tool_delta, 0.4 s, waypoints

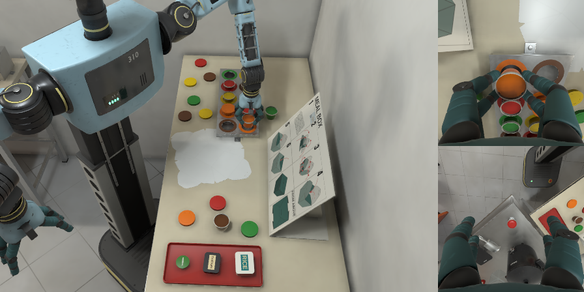R -392 761 367, 0 100 0, 66 0 75, 112, tips 19 -66 131, 19 66 131, -19 66 131, -19 -66 131. L 119 1066 1040, 0 100 0, -100 0 4, 32, tips 19 24 131, 19 -24 131, -19 -25 131, -19 25 131. Base. Camera 1134, 0 76 64, 100 0 0

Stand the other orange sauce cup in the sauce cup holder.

R500500500 L499500502500500500486t500496499i500506498m500508499r500492498 B500500500
